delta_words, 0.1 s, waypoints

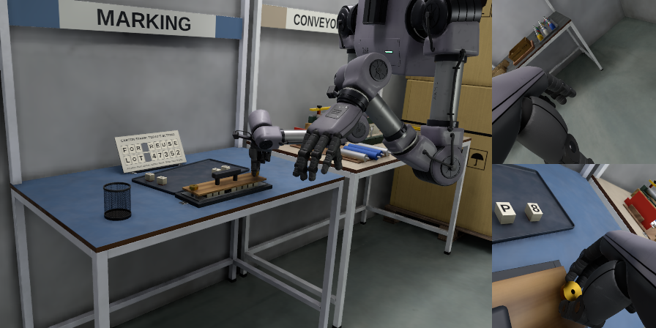R 54 446 1573, -1 100 0, 10 0 100, 24, tips 15 27 124, 22 66 125, 5 66 125, -12 42 56, -28 40 51. L 165 240 892, -1 100 0, 77 1 64, 96, tips 15 12 123, 26 -105 124, 5 -106 125, -16 -106 122, -40 -102 103. Base. Camera 501, 1 26 97, 100 -5 0

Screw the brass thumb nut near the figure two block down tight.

R right 3 down 1 near 1 ccw 37 open 7t500496500i500505500m500504500r500500500l500500500 L right 1 tipaway 0t500500500m500500500 B500500500
